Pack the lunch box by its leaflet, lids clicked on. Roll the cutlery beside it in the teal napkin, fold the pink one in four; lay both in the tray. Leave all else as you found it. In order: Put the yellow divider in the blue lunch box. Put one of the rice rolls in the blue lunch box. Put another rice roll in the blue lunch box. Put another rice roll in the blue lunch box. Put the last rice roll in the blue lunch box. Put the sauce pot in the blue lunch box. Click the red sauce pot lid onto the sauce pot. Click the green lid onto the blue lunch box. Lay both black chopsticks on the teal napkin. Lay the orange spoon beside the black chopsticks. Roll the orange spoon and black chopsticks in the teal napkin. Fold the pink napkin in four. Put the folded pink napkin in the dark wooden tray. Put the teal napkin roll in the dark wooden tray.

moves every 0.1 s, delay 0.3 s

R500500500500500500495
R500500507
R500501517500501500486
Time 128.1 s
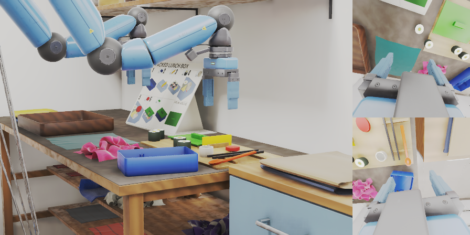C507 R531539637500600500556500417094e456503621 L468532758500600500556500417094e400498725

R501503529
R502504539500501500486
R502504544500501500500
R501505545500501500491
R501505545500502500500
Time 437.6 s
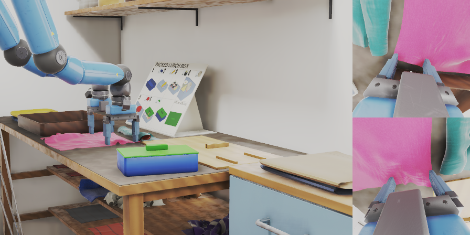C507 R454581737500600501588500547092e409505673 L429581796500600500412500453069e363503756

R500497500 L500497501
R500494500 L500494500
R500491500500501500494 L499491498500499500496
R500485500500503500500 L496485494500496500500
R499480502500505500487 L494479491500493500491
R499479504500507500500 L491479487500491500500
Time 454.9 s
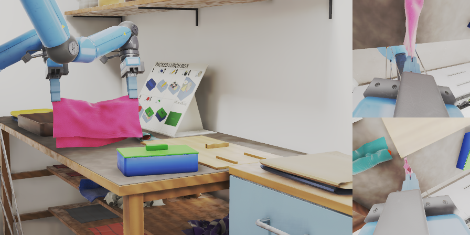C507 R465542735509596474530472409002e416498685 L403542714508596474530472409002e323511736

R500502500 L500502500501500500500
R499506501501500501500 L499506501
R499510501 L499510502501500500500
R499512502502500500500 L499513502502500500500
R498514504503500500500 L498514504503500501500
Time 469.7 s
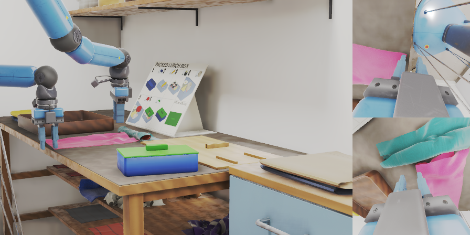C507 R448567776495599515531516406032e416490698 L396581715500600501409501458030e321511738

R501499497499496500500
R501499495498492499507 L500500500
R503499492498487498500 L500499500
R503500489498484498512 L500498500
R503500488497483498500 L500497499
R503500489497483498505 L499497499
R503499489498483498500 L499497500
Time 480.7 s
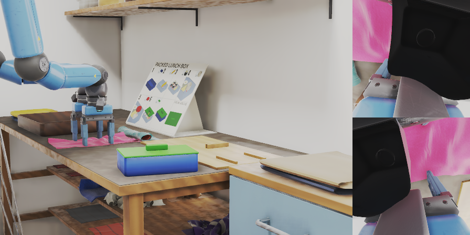C507 R435581731500600500591500541080e398510662 L422581757500600500409500458080e345510739

hold
hold
hold
hold
R500501500500500500492 L499501500500500500492
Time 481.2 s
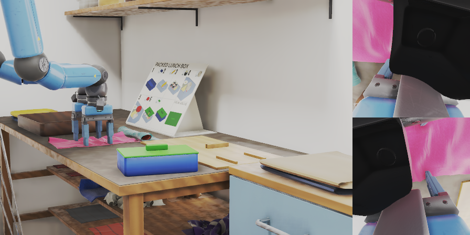C507 R435581731500600500591500542073e398510661 L422581757500600500409500458074e345510739

hold
hold
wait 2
L500501500
R500501500500500500490 L500501500500500501503
hold
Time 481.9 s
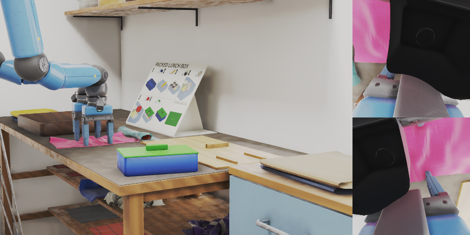C507 R435581731500600500591500542073e398510661 L421581757500600500409500458066e345510739

R500501499500500500510 L500501500500500500500
R500501499500500500503 L500501500500500500494
L500501500500500500490
L500501500500500500490
L500501500500500500490
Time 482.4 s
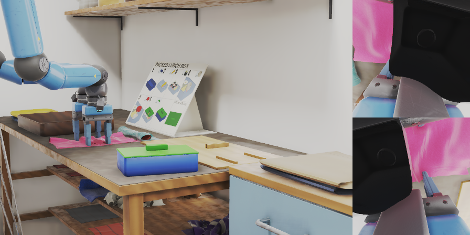C507 R435581731500600500591500542058e398510661 L422581757500600500409500458068e345510739

hold
L500501500500500500503
hold
hold
hold
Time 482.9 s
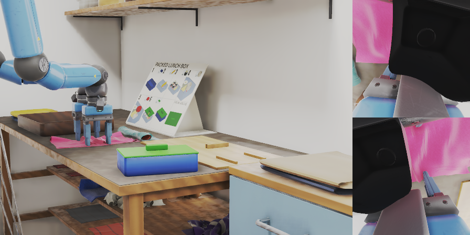C507 R435581731500600500591500542062e398510661 L422581757500600500409500458059e345510739

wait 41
R500502500499500500490 L499501500500500500490
R500502500499500500490 L499501500500500500490
R500501500500500500490 L500501501500500500490
hold
L500501500500500500503
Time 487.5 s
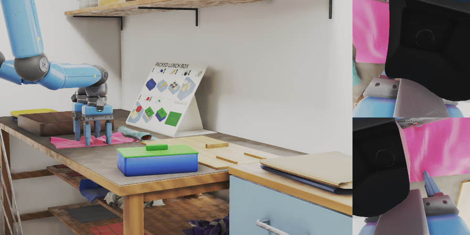C507 R435581731500600500591500542062e398510662 L421581757500600500409500458060e345510739

hold
R500502499500500500494 L500501500500500500490
L500501500500500500490
R500501499500500500493 L500501500500500500490
R500502500500500500504 L500501501500500500490
R500502500 L500501501500500500503
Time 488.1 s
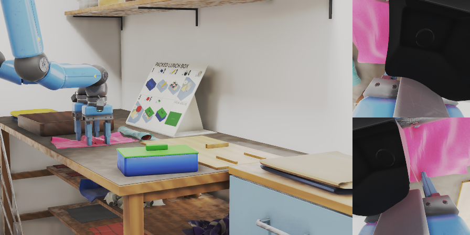C507 R435581731500600500591500542052e398510661 L422581757500600500409500458055e345510739

hold
R500502500499500500492 L500501500500500501494
L500501500500500501490
L500501500500500500490
hold
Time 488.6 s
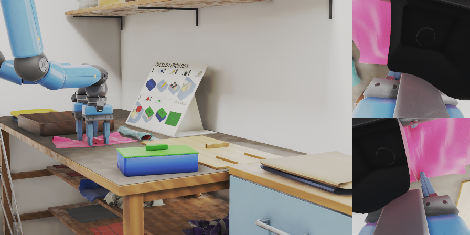C507 R435581731500600501591500542046e398510661 L422581757500600500409500458048e345510739

L500501500500500500503
hold
R500501499500500500493 L499501500500500500493
L500501500500500500490
L500501500500500500490
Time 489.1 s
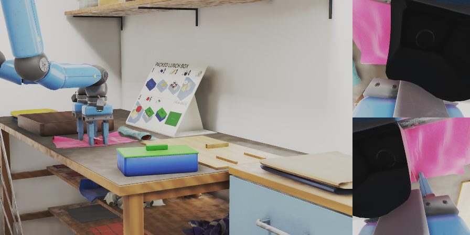C507 R435581731500600500591500542038e398510662 L422581757500600500409500458039e345510739

hold
L499501501500500500503
hold
R500502500500500500503 L500501500
R500502500500500500493 L500501500500500501490
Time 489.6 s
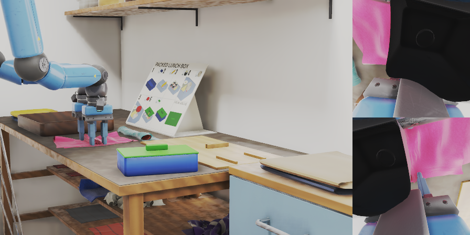C507 R435581731500600500591500542032e398510661 L422581757500600500409500458031e345510739

L500501500500500501490
R500502499500500501490 L500501500500500500490
R500502499500500501490
R500502499499500500490
L500501500500500500503
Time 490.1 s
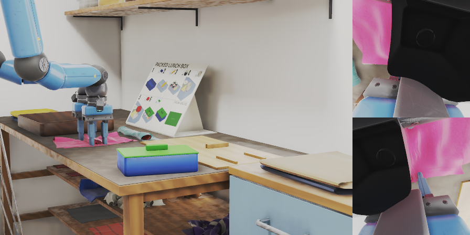C507 R435581732500600500591500542034e398510661 L421581757500600500409500458034e345510739

hold
R499502499500500500494 L500501500500500500490
L500501500500500500490
L500501500500500500490
hold
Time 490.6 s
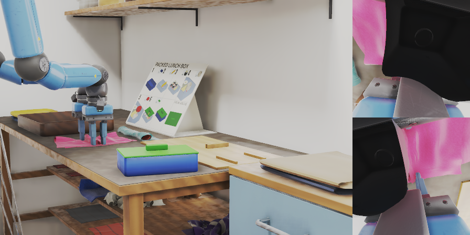C507 R435581731500600500591500542025e398510662 L422581757500600500409500458027e345510739

L500501501500500501503
hold
hold
hold
R500502500500500500492 L500501500500500500490
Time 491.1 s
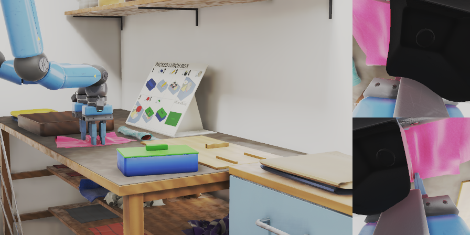C507 R435581731500600500591500542019e398510661 L422581757500600500409500458018e345510739

L500501500500500500490
R500502499500500500492 L500501500500500500490
hold
hold
hold
R500502500499500500493 L499501500500500500496
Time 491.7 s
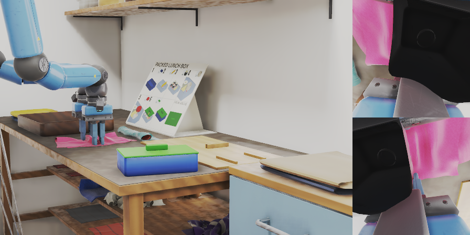C507 R435581731500600501591500542013e398510661 L422581757500600500409500458021e345510739

R500502500499500500493
R500502499500500500493
hold
hold
L500501501
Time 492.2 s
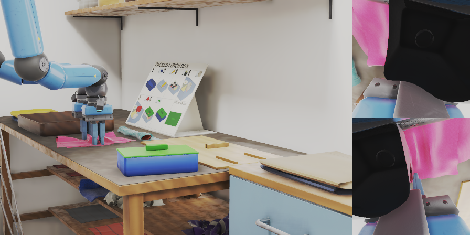C507 R435581731500600500591500542013e398510662 L421581757500600500409500458009e345510739

R500502500499500500494
hold
hold
hold
hold
hold
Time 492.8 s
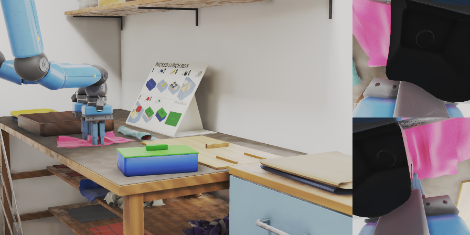C507 R435581731500600500591500542011e398510662 L422581757500600500409500458006e345510739

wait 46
R500500500501500501500
R500498501
R498498503502500501500
R497497505503500502500
R497497506504500502500
R496498507504500502500
R496500507504500502500
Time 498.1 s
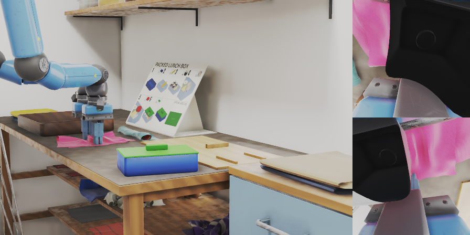C507 R434580732498600503591500542003e398510661 L422581757500600500409500458006e345510739

R497501506503500502500
hold
R500500501
hold
hold
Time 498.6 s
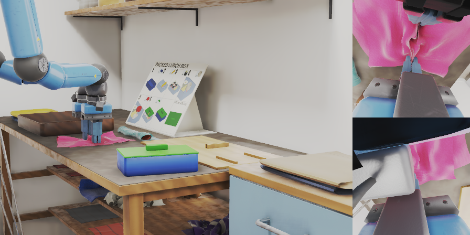C507 R432579735495599509591501542003e398510661 L422581757500600500409500458006e345510739

R500500501500500500525
hold
hold
hold
hold
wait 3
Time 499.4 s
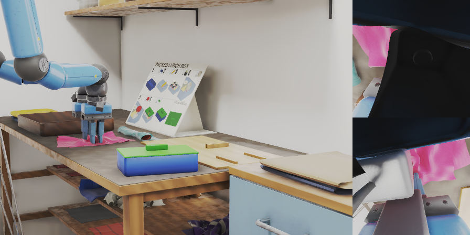C507 R432580736495599509591501542023e398510661 L422581757500600500409500458006e345510739

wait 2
R500497499500500500503
R500494499500500500509
R500492499499500499500
R501490498499500499510
R503491495498500499500
R505494491496501498506
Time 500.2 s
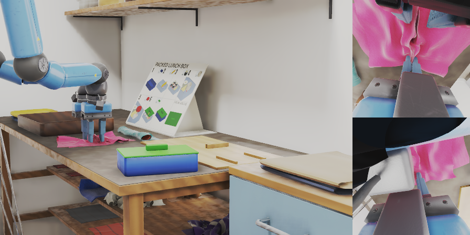C507 R432578736495599509591501542035e398510661 L422581757500600500409500458006e345510739

R506497489496500498500
R507499488496500498503
R506500490496500498500
R504500494
R502500497499500499500
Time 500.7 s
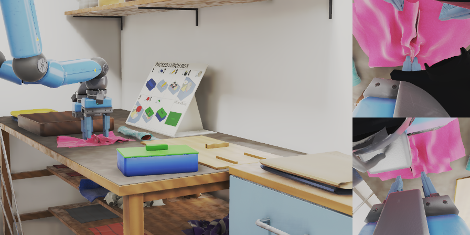C507 R434574732498600504591500542051e397510660 L422581757500600500409500458006e345510739

hold
hold
R501503501500499500500
R502506501500498500500
R503508502500497500500
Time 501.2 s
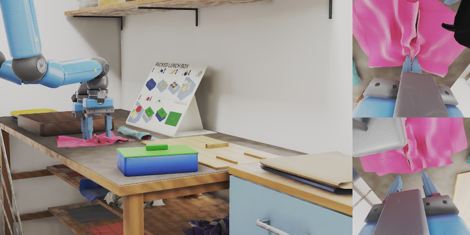C507 R436574729500600500591500542054e397510659 L422581757500600500409500458006e345510739

R503509502500497500500
R502508502500498500500
R501507501500499500500
R501506500
R500505500
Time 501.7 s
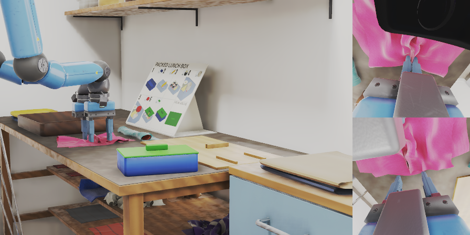C507 R437578729500600500589500546054e398510660 L422581757500600500409500458006e345510739

R500504500
hold
R500502500500500500503
hold
R500502500499500501503
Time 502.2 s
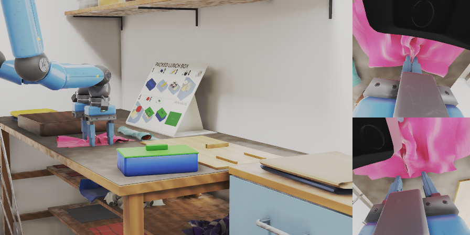C507 R438581730500600500589500546053e398510661 L422581757500600500409500458006e345510739

R500502500499500501503
hold
R500502500500500500497
hold
hold
